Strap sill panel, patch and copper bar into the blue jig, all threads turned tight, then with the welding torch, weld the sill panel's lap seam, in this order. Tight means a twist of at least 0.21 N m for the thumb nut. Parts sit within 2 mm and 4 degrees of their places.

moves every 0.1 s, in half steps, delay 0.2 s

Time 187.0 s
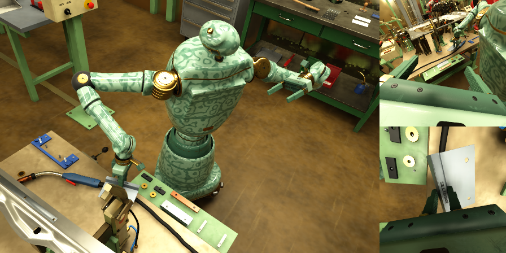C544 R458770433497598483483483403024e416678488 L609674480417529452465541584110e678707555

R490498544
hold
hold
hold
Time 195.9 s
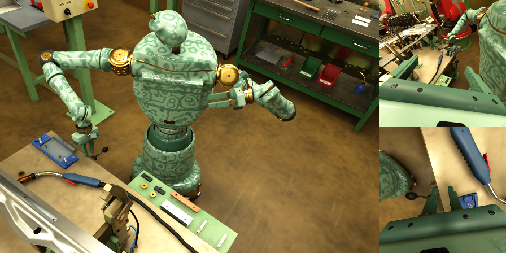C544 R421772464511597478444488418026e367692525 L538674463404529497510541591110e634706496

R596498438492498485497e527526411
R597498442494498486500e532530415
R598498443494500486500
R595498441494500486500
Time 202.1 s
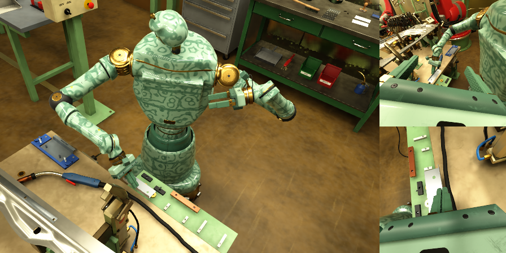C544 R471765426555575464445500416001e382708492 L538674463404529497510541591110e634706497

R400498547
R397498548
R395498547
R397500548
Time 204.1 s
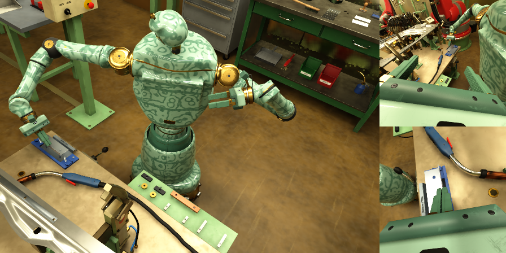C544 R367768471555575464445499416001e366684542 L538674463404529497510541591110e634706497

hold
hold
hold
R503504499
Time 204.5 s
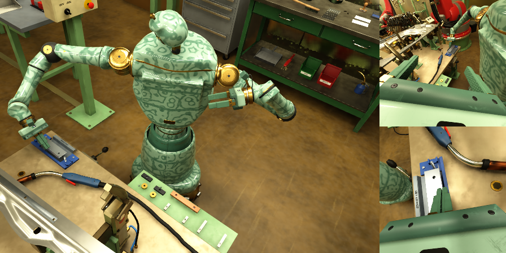C544 R366774472555576464445500416001e366685540 L538674463404529497510541591110e634706497

R504508497
R504506497
hold
hold
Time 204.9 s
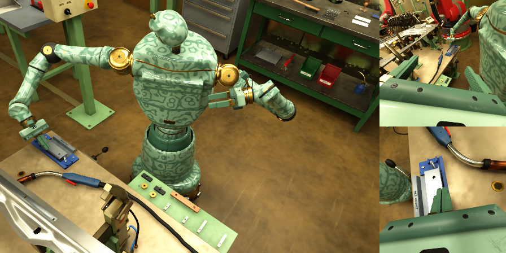C544 R367775471555576464445500416001e366686539 L538674463404529497510541591110e634706497

hold
R500500500
R500506500500502500500
R499510502
R499510502
R500508500
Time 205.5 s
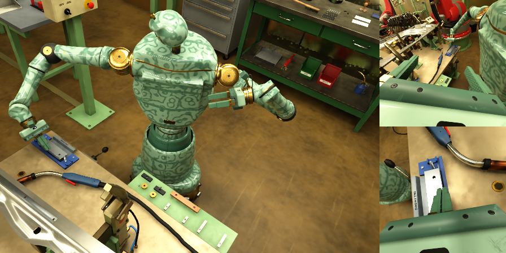C544 R367776471554576464445500417001e366686538 L538674463404529497510541591110e634706497

R501510498
R501510498
R502510501
R502510501
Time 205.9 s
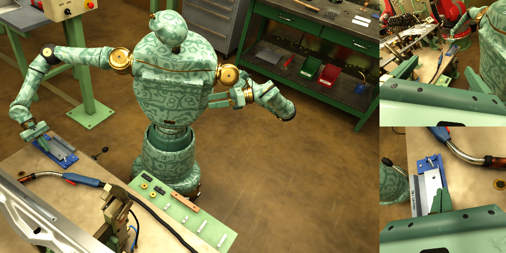C544 R367778471554576464445500417001e366688537 L538674463404529497510541591110e634706497

R502510501
R501506498
hold
hold
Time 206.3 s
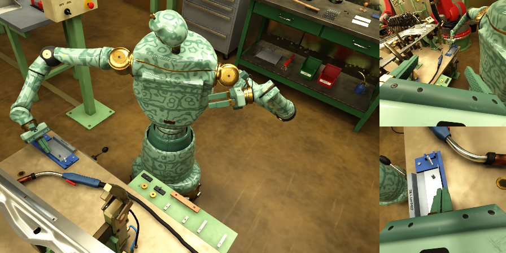C544 R367781471554576464445500417001e366689536 L538674463404529497510541591110e634706497

hold
R503498499498500499510
R503498499498500499509
hold
R499500502
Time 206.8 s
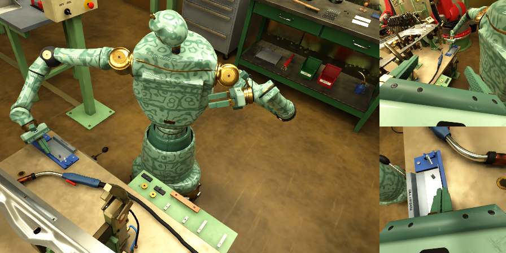C544 R367781471555575464445500417011e366689536 L538674463404529497510541591110e634706497

hold
hold
hold
R503468499
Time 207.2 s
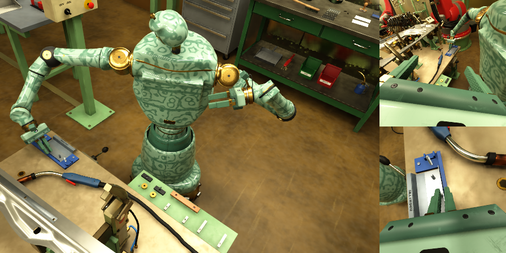C544 R367781471555575463445500417010e366689536 L538674463404529497510541591110e634706497

R512442497500500500505
R545446489
R582468477
R601486469
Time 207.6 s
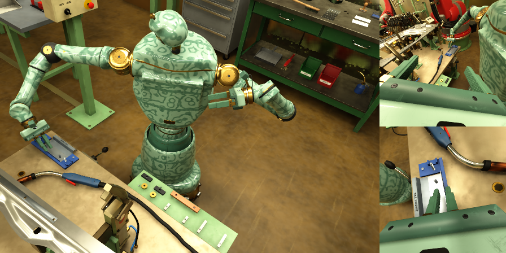C544 R373772469554576464445500417015e366684541 L538674464404529497510541590110e634706497

R607496467500500500500
R606500469
R606500469500502500503
R609500468
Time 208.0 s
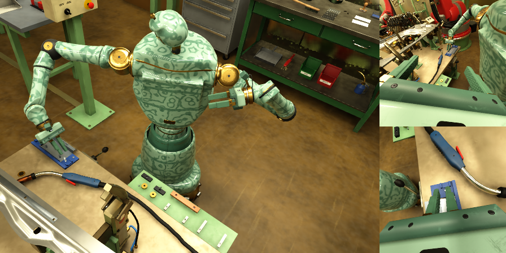C544 R396771463554576464445500417015e366683541 L538674463404529497510541591110e634706497

R606500469
R606502469500500500500
R606500469500500500503
R609500468500502500500
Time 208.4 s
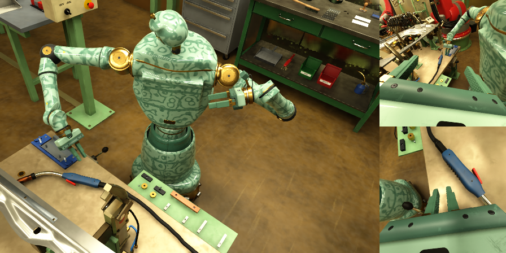C544 R416771457554576464444500417018e366688534 L538674463404529497510541591110e634706497

R607500467e509538435
R605500466e514540429
R607500467499500502504
R608502470
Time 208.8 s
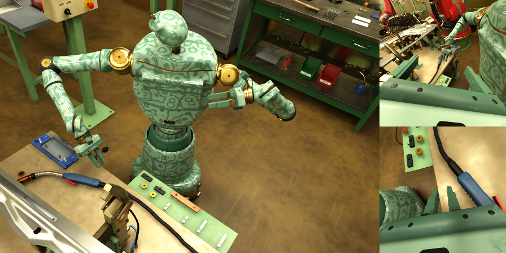C544 R439771450554576464444500417021e368696521 L538674463404529497510541591110e634706497

R606500469500502500500
R606500469
R606500469500502500504e553548417
R607500467
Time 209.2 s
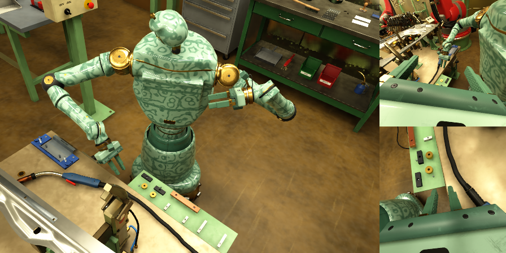C544 R462771444553577464444500417025e375708505 L538674463404529497510541591110e634706497

R607500467499502502500
R606500469
R605500471500500500503
R608500470500500500500e588524431
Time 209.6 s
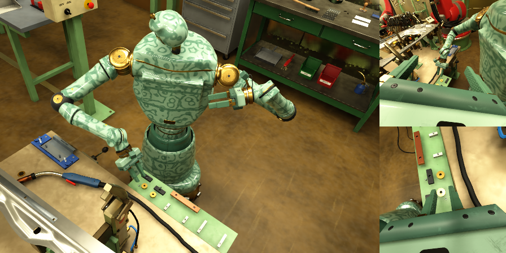C544 R485771437552577464443500418029e390718487 L538674463404529497510541591110e634706497

R606500469e593518436
R606500469e598516443
R605502471499500502504
R601502469
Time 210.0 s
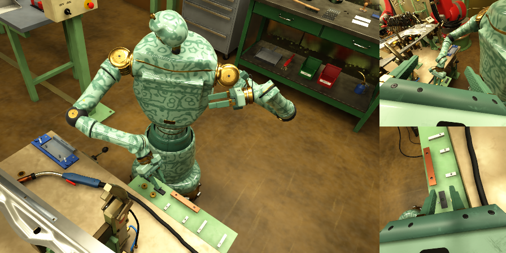C544 R511772430552577464443501418036e410722474 L538674463404529497510541591110e634706496

R596506471
R569524480
R537540491
R512530497
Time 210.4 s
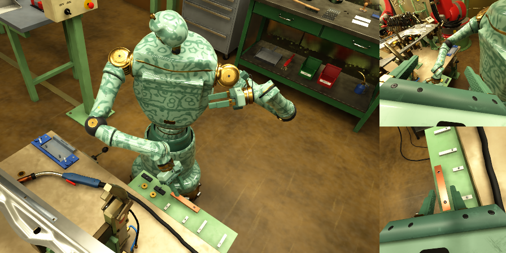C544 R528774425552578464443500418036e430725467 L538674463404529497510541591110e634706496

hold
hold
hold
hold
R507510495500498500500
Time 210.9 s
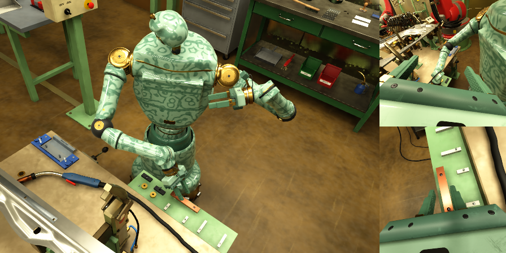C544 R530778425552578464443500418036e432727468 L538674463404529497510541591110e634706496

R512520488500496500500
R511524492500496500500
R504524495
R503524499500498500500
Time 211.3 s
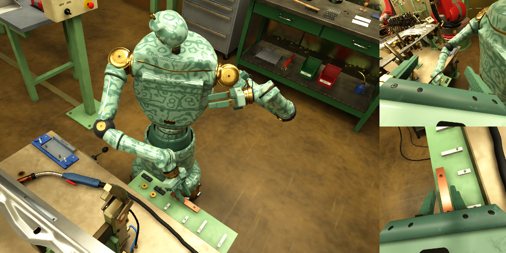C544 R532781423552578465445500417036e435728469 L538674463404529497510541591110e634706496

R500522500
R499514502
R499504502
hold
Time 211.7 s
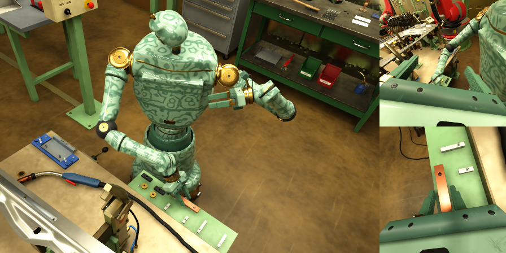C544 R532786423553578466445500416036e436730470 L538674463404529497510541591110e634706496

hold
R500498500500500500465
hold
hold
hold
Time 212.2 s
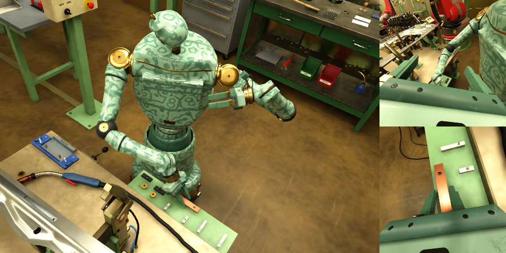C544 R532786423553578466445500416023e436730470 L538674463404529497510541591110e634706496

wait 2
R500466500
R497432501
R478412500
R451416505
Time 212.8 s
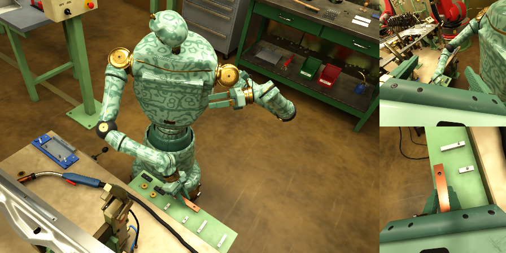C544 R532782423553578466445500416024e435727468 L538674463404529497510541591110e634706496

R421440508
R399472511e405476519
R388492511e398482533
R386496512e400482541
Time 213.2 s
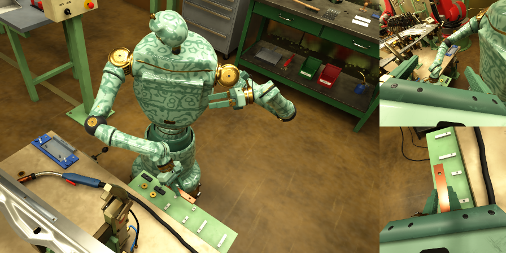C544 R516768424553578465445500416024e418720468 L538674463404529497510541591110e634707496

R386496512e406482548
R384498511e410478554
R387498513e417476558
R386496516e419472563
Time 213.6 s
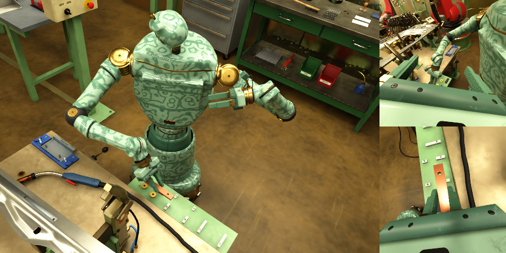C544 R492768426553578466446500416024e398716478 L538674463404529497510541591110e634706497

R386496521e426468566
R389496524
R390496531
R391496538
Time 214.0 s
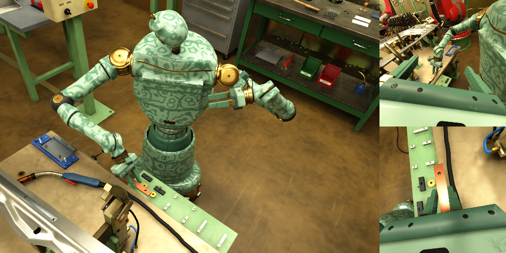C544 R471768429553578465445500416024e382710493 L538674463404529497510541591110e634706497

R392498546
R394498549
R398498551502500501500
R397496553
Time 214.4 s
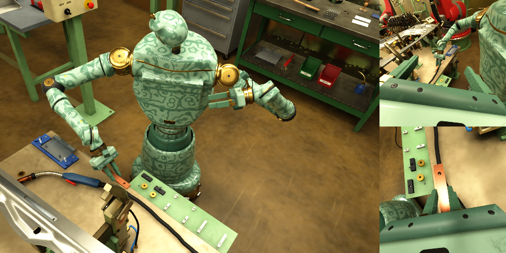C544 R449768437553577465445499416024e371702510 L538674463404529497510541591110e634706497

R397496553
R395496552
R394498554
R394498554
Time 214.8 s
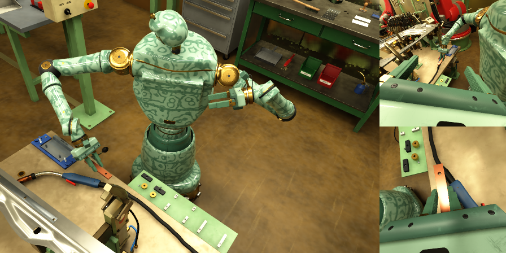C544 R424768449553578466445500416024e366692527 L538674463404529497510541591110e634706497

R397496553
R397496553
R399498554
R400498552
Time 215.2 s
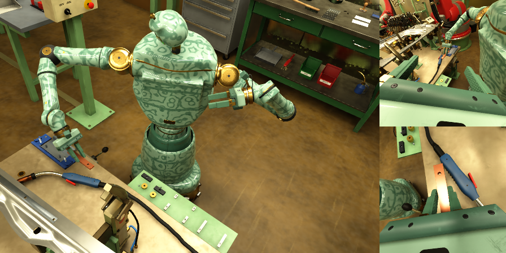C544 R405768458553578465445500416024e366683539 L538674463404529497510541591110e634706497

R397498553e504486529
R400498552e503494521
R411508546500500500500e500506509
R426522538
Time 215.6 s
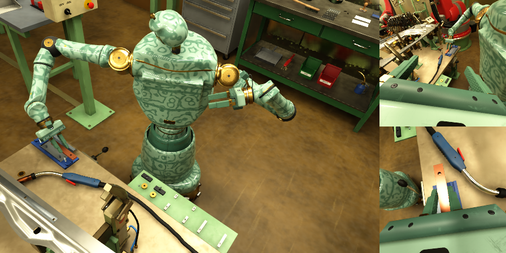C544 R383768469553578465445500416024e367680545 L538674463404529497510541591110e634707496

R456538523
R485544508502500501500
R499528502
hold
